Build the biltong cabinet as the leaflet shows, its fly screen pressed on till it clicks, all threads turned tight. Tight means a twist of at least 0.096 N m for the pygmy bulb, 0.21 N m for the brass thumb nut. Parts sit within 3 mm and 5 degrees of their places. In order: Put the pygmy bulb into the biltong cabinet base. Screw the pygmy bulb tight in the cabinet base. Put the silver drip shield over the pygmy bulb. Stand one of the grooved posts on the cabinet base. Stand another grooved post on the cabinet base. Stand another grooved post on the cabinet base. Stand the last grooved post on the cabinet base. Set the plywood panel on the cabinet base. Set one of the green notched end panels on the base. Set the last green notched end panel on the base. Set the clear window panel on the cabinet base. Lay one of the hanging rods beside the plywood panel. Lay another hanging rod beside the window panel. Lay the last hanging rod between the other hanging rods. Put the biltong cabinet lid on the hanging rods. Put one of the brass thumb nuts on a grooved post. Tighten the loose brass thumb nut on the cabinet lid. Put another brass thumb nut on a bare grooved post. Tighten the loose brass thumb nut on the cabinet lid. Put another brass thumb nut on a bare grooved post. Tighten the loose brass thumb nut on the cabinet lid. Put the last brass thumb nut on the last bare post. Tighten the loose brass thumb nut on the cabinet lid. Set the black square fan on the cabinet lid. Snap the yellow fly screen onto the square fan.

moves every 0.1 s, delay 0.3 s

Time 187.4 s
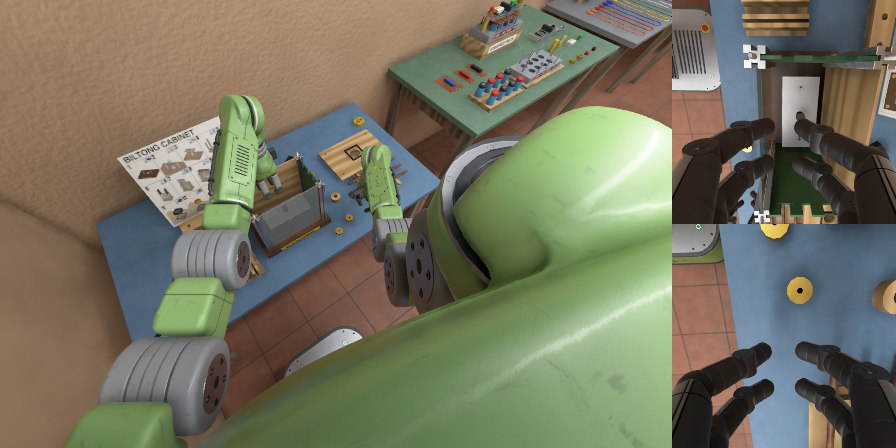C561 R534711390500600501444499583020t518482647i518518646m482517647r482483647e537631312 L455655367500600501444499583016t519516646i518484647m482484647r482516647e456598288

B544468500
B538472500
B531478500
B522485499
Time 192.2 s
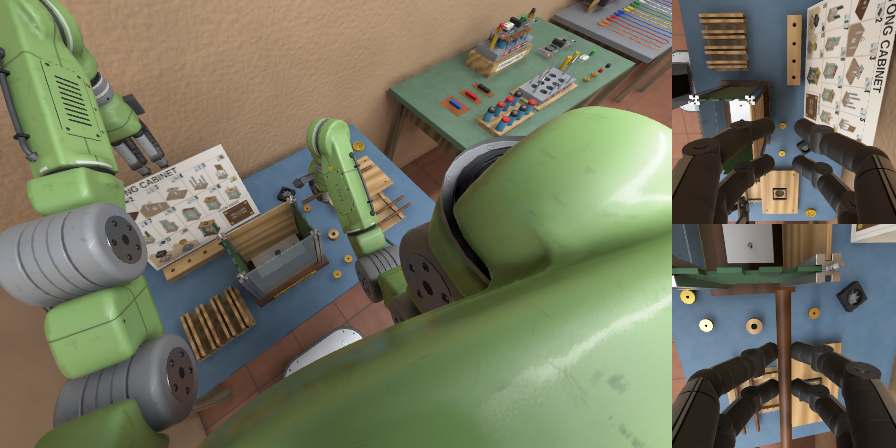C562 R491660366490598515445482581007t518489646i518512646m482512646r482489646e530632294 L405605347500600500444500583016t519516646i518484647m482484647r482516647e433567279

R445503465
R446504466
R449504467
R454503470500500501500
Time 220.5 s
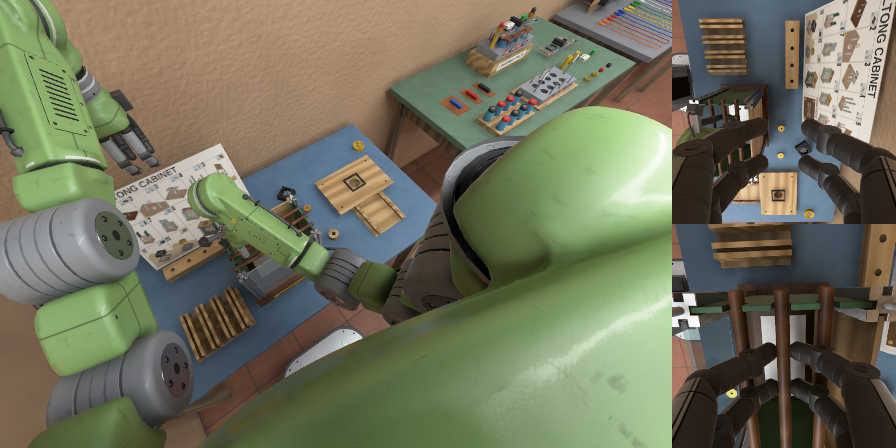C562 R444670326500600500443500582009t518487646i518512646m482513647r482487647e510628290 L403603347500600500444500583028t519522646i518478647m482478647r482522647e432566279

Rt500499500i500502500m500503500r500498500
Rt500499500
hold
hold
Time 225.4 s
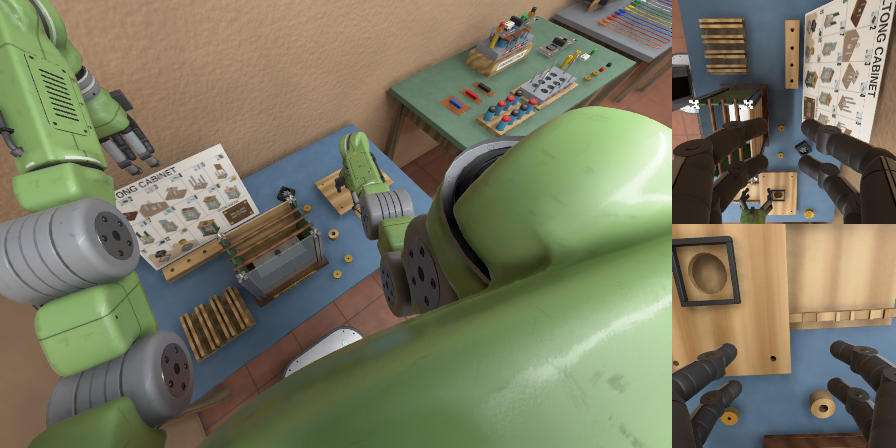C562 R517704393500600500557500418079t518452647i518548647m482548647r482453647e531616320 L403603347500600500444500583028t519522646i518478647m482478647r482522647e432566279

B503497500
B510487500
R500499500 B519474500
B527464500
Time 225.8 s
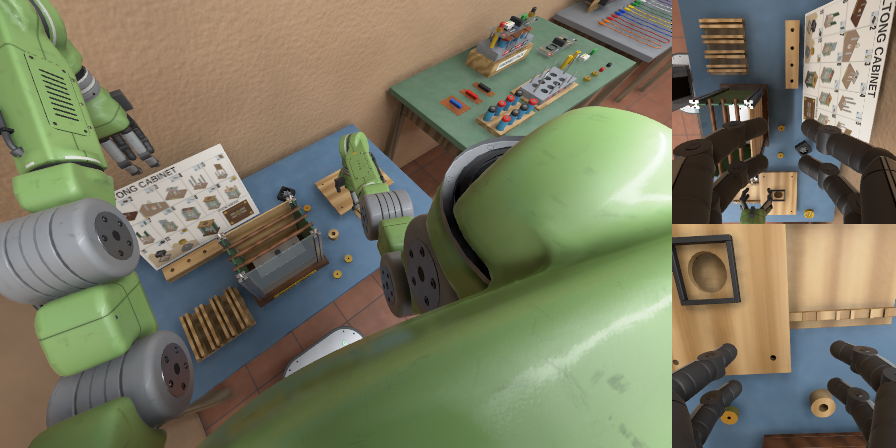C562 R517704393500600500557500418079t518452647i518548647m482548647r482453647e530616320 L403603347500600500444500583028t519522646i518478647m482478647r482522647e432566279

B532458500
B533458499
B529463499
B521473500
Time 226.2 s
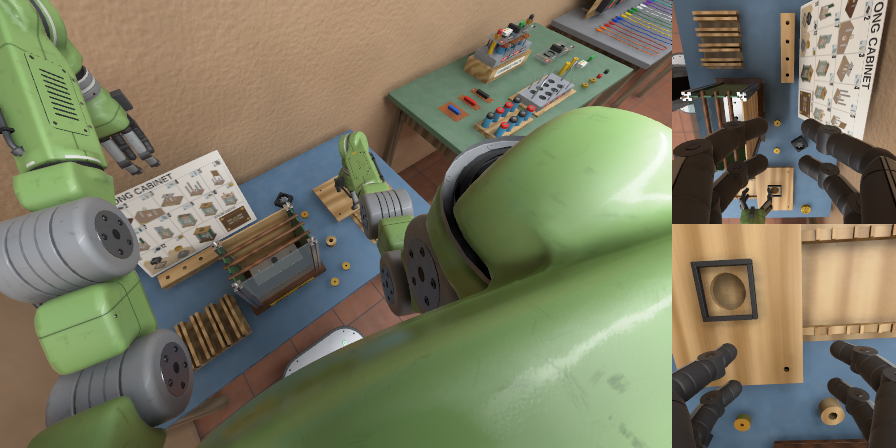C561 R518703395500600501557500418079t518452647i518548647m482548647r482453647e532616325 L403603348500600501444499583028t519522646i518478647m482478647r482522647e433566283

B510486500
hold
hold
hold
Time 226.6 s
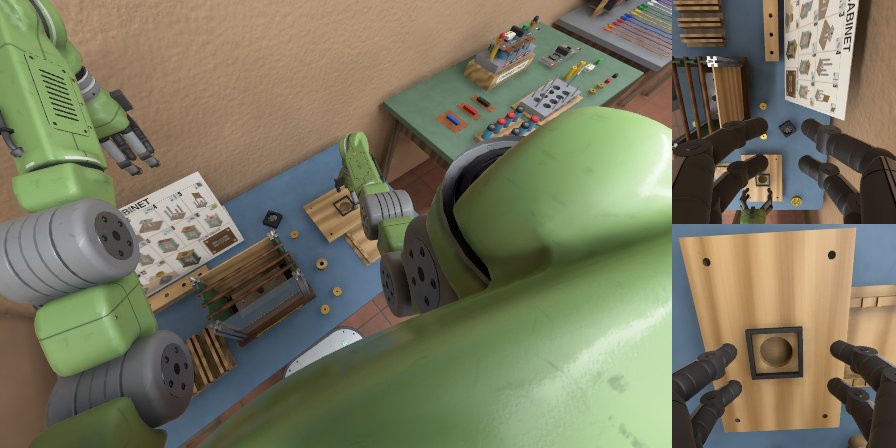C562 R516705390500600499556499417079t518452647i518548647m482548647r482453647e529616315 L403604345500600499444500583028t519522646i518478647m482478647r482522647e430566274

hold
hold
hold
hold
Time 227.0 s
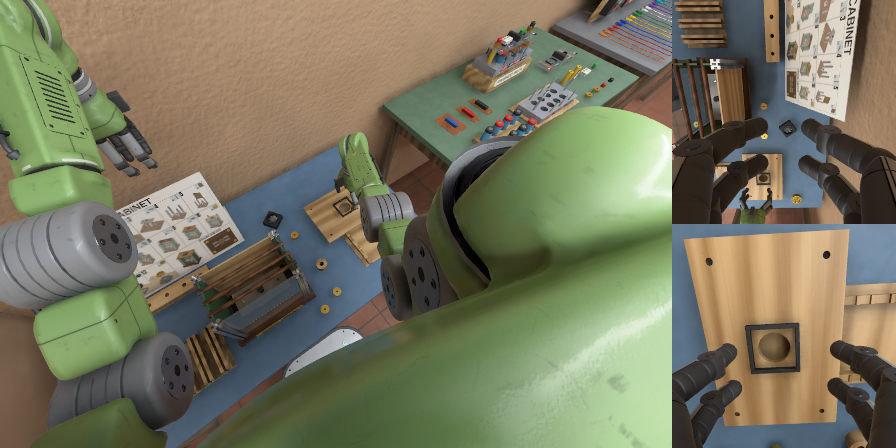C561 R517703393500600501557501418079t518452647i518548647m482548647r482453647e531617322 L403602346500600501444499583028t519522646i518478647m482478647r482522647e432566280

hold
hold
hold
R495504498500499500500
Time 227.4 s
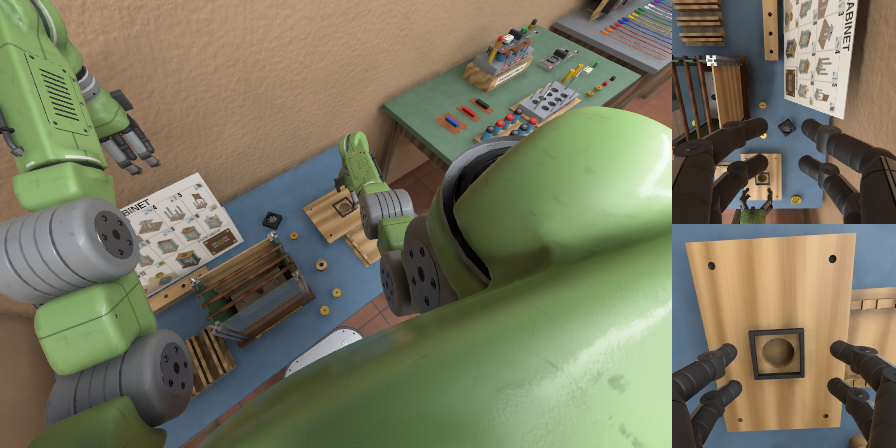C562 R517705392500600500557500418079t518452647i518548647m482548647r482453647e530616319 L403603346500600500444500583028t519522646i518478647m482478647r482522647e431566277

R491511500
R489515501500498500500
R489517500500498500500
R494518498 L501499498
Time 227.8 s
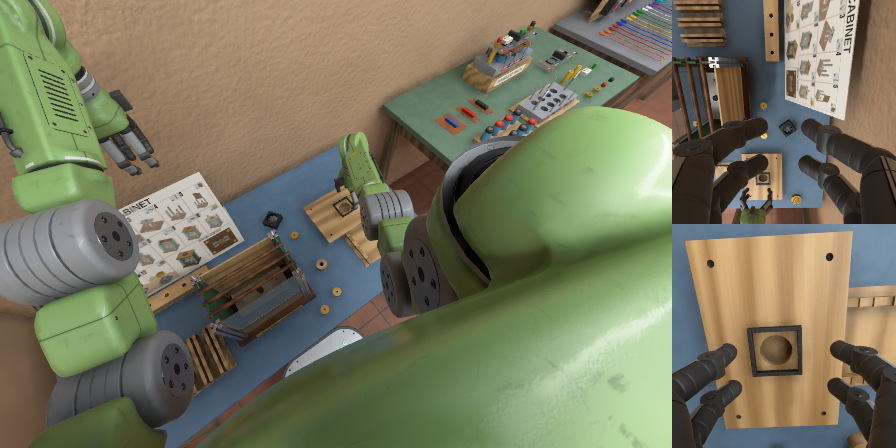C562 R516705393500600500557500418079t518452647i518548647m482548647r482453647e530617322 L403603347500600500444500583028t519522646i518478647m482478647r482522647e432566280

R498517497
R499516497
R500515498
R500512499
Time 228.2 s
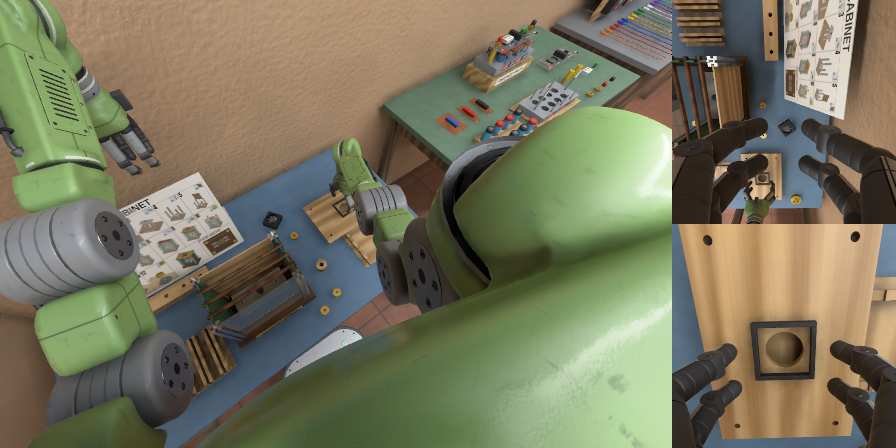C562 R512712392500600499559499419079t518452647i518548647m482548647r482453647e528617323 L403603347500600500444500583028t519522646i518478647m482478647r482522647e432566278

R500509499
hold
R500500498
hold
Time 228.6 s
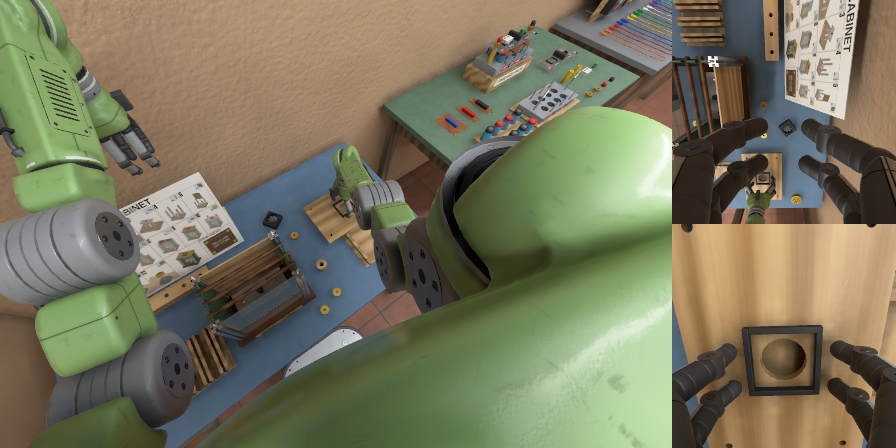C562 R512719393500600500559500419079t518452647i518548647m482548647r482453647e527618328 L403603347500600500444500583028t519522646i518478647m482478647r482522647e432566279

Rt500504500i500497500m500497500r500503500
Rt500509500i500492500m500492500r500509500
Rt500512500i500488500m500488500r500512500
Rt500511500i500488500m500488500r500512500
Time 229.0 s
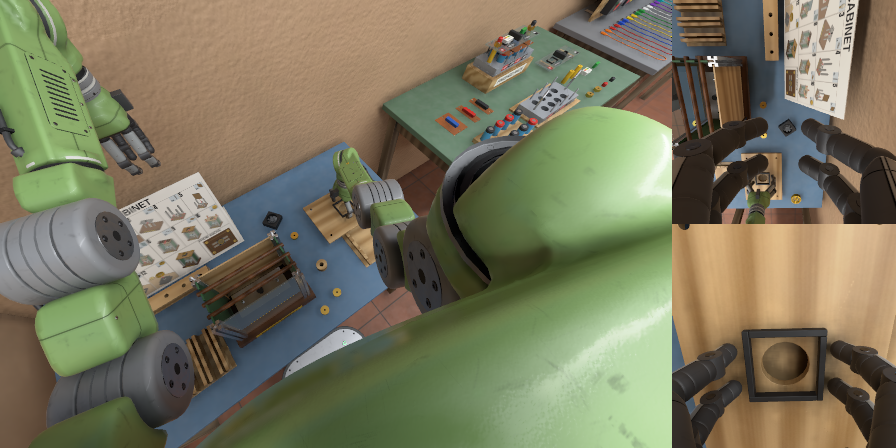C562 R512720393500600500559500419079t518452647i518548647m482548647r482452646e527618328 L403603347500600500444500583028t519522646i518478647m482478647r482522647e432566279

Rt500507499i500489499m500489499r500510499
Rt500523495i500466492m500465492r500533492
Rt500538487i500446478m500446478r500552479
Rt500542485i500443475m500442474r500556475
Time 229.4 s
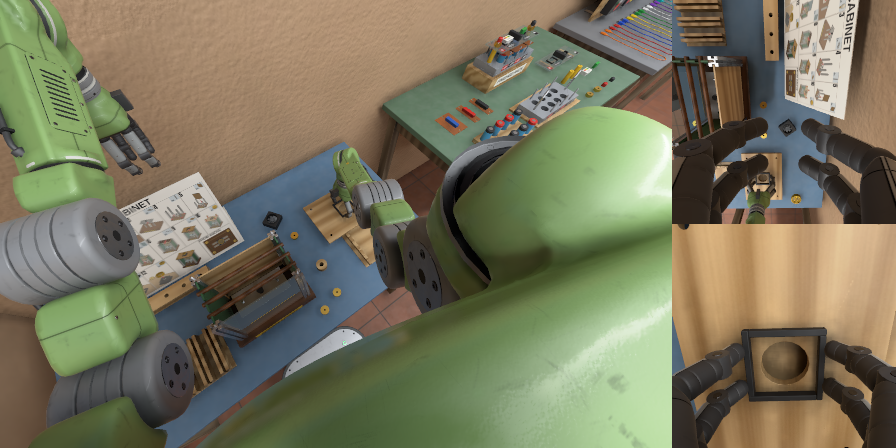C562 R512720393500600500559500419067t518459647i518542647m482542647r482459647e527618328 L403603347500600500444500583028t519522646i518478647m482478647r482522647e432566279

Rt500540485i500445475m500444474r500553475
Rt500534487i500450478m500450477r500550477
Rt500531489i500454481m500454481r500546481
Rt500528491i500457484m500457484r500543484
Rt500526492i500460486m500459485r500541485
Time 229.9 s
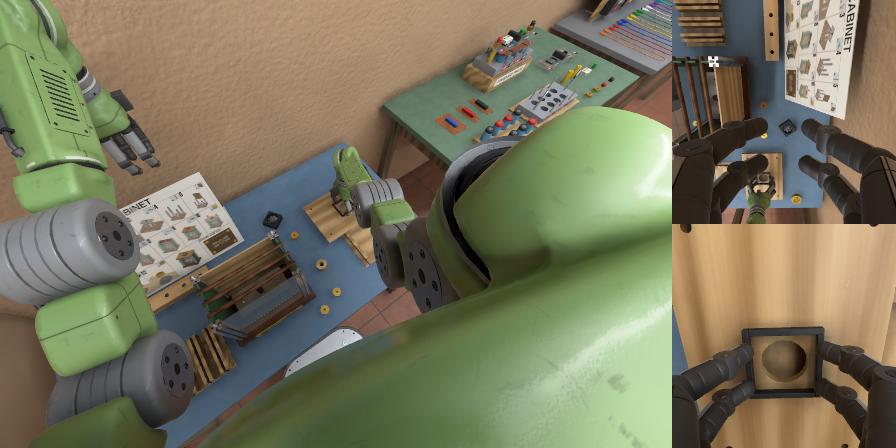C562 R512719394500600500559500419052t518467645i518536646m482536646r482465646e527617329 L403603347500600500444500583028t519522646i518478647m482478647r482522647e432566279

Rt500525492i500461486m500461486r500539486
Rt500524493i500463488m500462487r500538487
Rt500523493m500463488r500537488
Ri500464488m500464488r500536488
Rt500522494i500465489m500464489r500535489 L499499498
R501498496m500465489 L493499495
R500490496 L484500490
R499477498 L472500482
R495465499e500498496 L461499474e481503490
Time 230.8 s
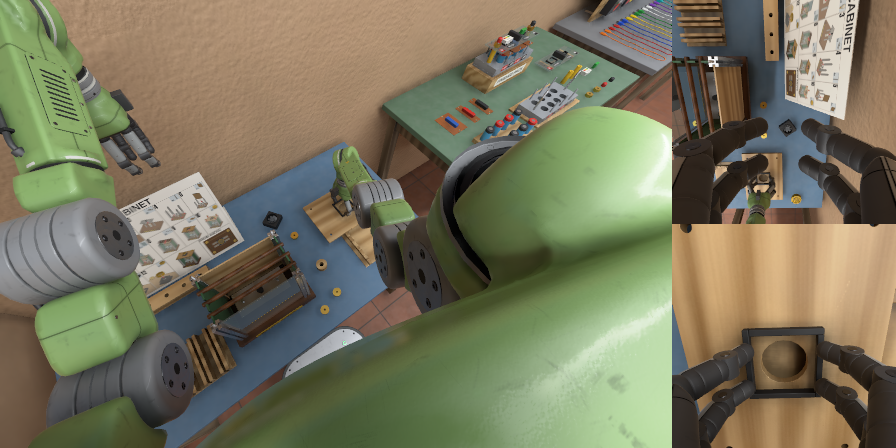C562 R512719394500600500559500419052t518467645i518536646m482536646r482465646e527617328 L403603347500600500444500583028t519522646i518478647m482478647r482522647e432566279

R486459495t500522494i500467490m500466489r500534489 L455499469
R477457493 L454499469
R470459492 L460500474
R466462493t500521494i500468490m500467490r500533490 L469499481
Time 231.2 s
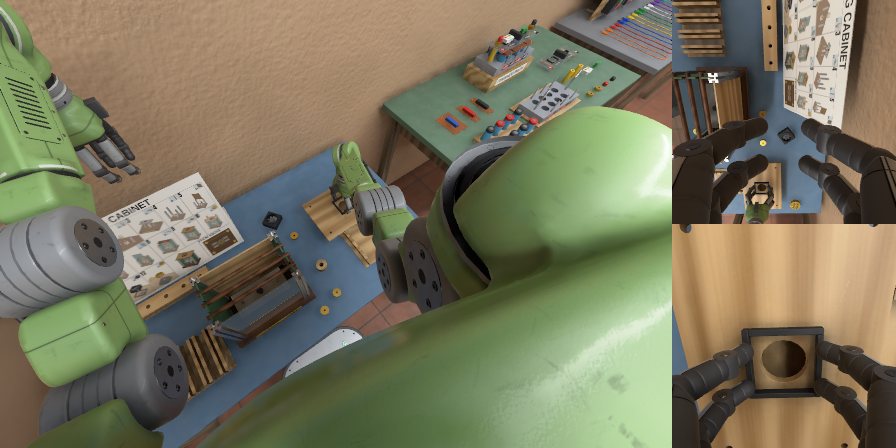C562 R511712392500600499559500419052t518467646i518535646m482535646r482464646e527618322 L392603340500600500444500583028t519522646i518478647m482478647r482522647e426567274

R464464493 L480499488
R463465492500501500500m500468490 L489500492
R463465492 L496500495
R463466490
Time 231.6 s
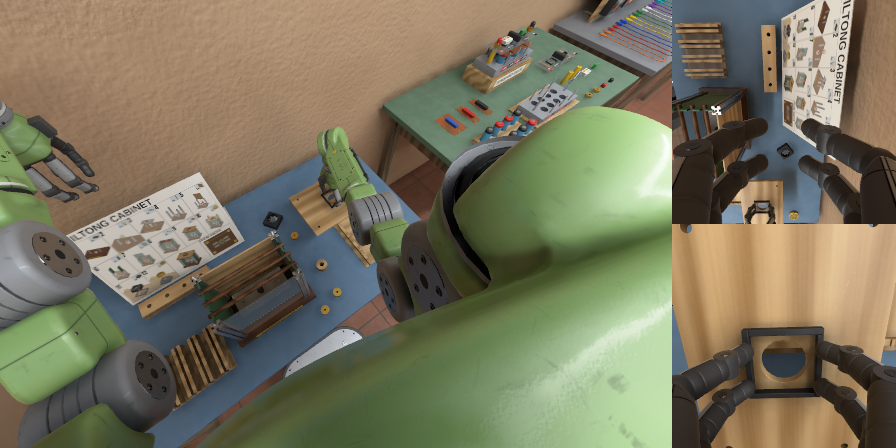C562 R500696390500600500559500419052t518467646i518535646m482535646r482464646e525616318 L376604330500600500444500583028t519522646i518478647m482478647r482522647e419566271

R463465490
R463465489
R463465488
R465467485
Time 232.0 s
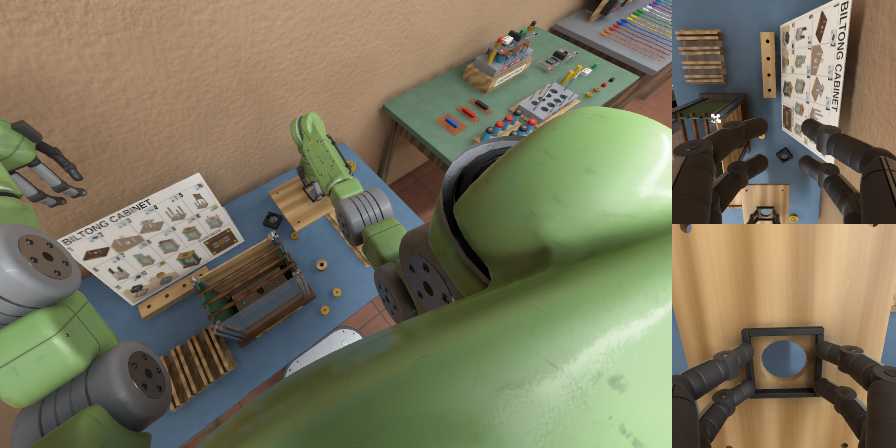C562 R484682386500600501558500418052t518467646i518535646m482535646r482464646e518611316 L372604328500600500444500583028t519522646i518478647m482478647r482522647e417566269

R467466481500501501500
R470466476
R475468471
R478469469
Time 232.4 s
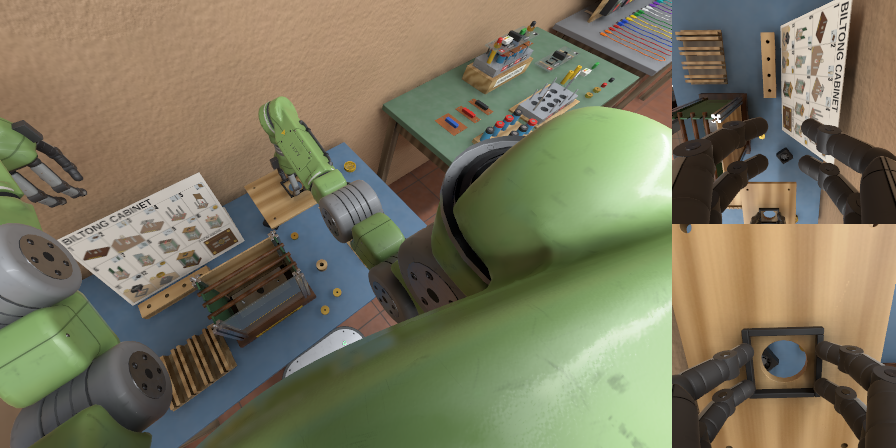C562 R469668381500600500558500418052t518467646i518535646m482535646r482464646e511605316 L372604328500600500444500583028t519522646i518478647m482478647r482522647e417566270

R482473470
R486477473
R490483478
R492486482499501500500
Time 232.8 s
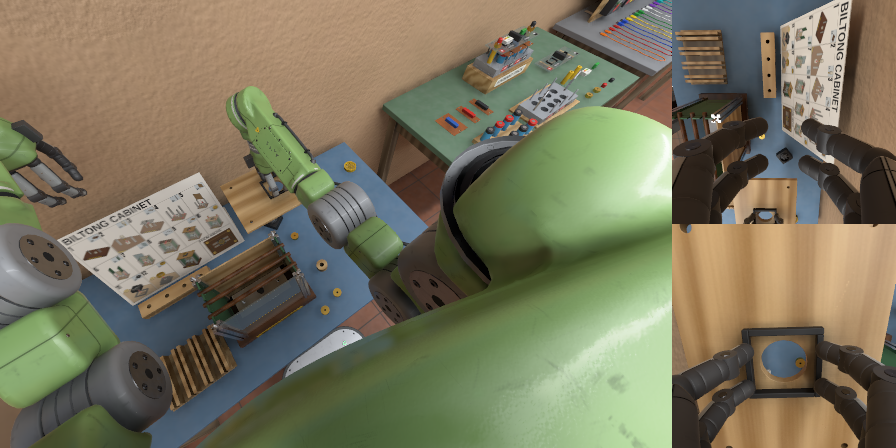C562 R457654370500600501557501418052t518467646i518535646m482535646r482464646e507601311 L372604328500600500444500583028t519522646i518478647m482478647r482522647e418566270

R495491488
R497494492
R500496496
hold
